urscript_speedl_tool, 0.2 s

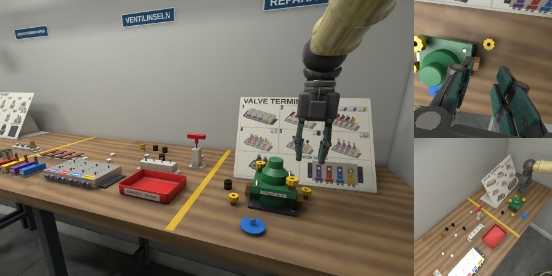R 256 171 483, 0 100 0, 90 0 -43, 36. Base. Camera 321, 0 26 96, 100 1 0

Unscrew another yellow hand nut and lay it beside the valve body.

speedl(in_tool([-0.076, -0.024, -0.057, -0.02, 0.03, -0.96]), a=5)
rq_move(172)
set_base([0.000, 0.000, 0.00])
